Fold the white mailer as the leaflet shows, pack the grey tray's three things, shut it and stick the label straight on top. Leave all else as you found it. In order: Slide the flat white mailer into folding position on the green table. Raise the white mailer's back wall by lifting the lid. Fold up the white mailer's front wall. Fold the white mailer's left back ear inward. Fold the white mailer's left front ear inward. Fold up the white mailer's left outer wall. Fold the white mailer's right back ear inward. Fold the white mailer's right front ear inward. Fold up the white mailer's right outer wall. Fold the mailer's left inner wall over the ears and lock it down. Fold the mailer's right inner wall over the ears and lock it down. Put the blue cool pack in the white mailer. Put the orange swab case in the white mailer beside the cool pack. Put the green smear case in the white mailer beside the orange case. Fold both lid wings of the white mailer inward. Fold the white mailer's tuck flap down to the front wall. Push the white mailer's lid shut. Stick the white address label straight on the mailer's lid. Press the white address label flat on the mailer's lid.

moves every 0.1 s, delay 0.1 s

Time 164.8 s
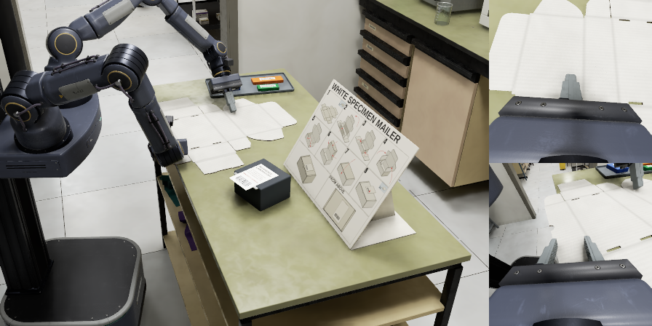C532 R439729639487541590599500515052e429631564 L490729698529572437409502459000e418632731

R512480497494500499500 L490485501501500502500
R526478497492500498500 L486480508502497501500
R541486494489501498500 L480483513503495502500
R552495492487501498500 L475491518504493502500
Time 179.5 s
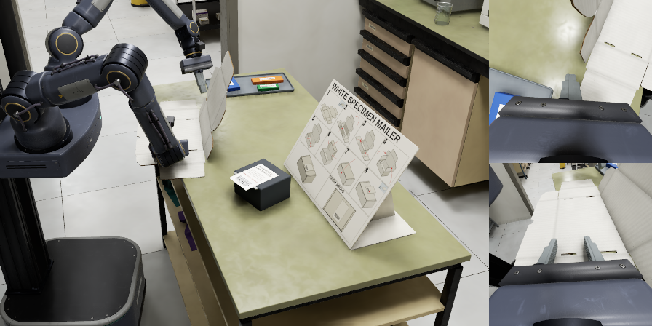C532 R440729637487542590599500515052e428631563 L461725718526584452410503457000e402613736

L497513498
L499505499
hold
hold
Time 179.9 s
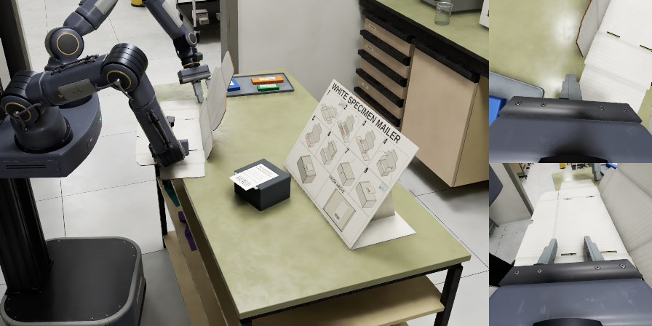C532 R440729637487542590599500515052e428631563 L460730718526584452410503457000e403615737

hold
L492499501500498500500
L484499501500495500500
L477499501500493500500e482492510
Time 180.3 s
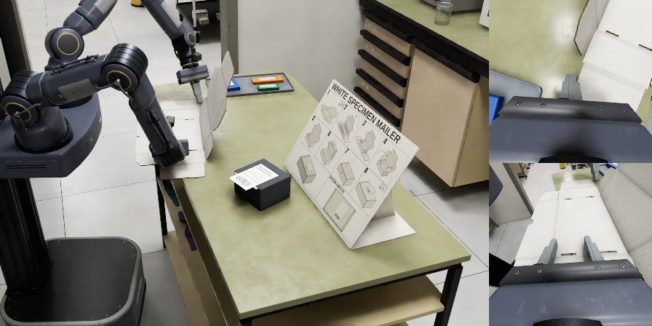C532 R440729637487542590599500515052e428631563 L457730718527584453411503454000e401614738

L473499500500492500500e479491512
L470500499500491500500e479491511
L470500498500491500500
L474500498500492500500
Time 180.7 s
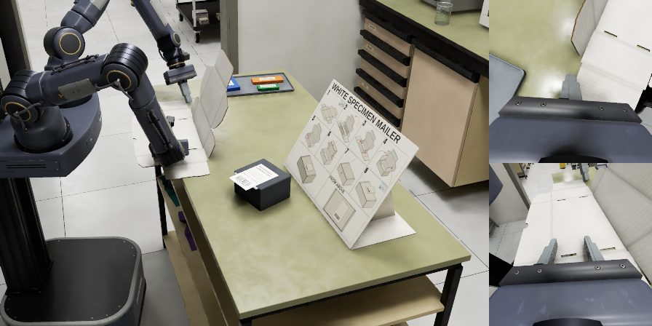C532 R440729637487542590599500515052e429631563 L446730718533584457418503443000e392610743

L479499498500494500500
L488499498
L495500498500499500500
L499500499
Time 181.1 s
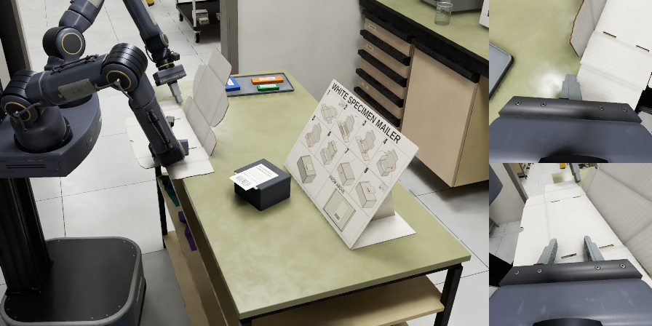C532 R440729637487542590599500515052e429631563 L440730718536584459421504439000e387609745

hold
R499502498498500499500 L499498499
R500491498496497497500 L500487500501504499500
R501478499494494495500 L500476500503509497500
R502477500492489491500 L497476501505514494500
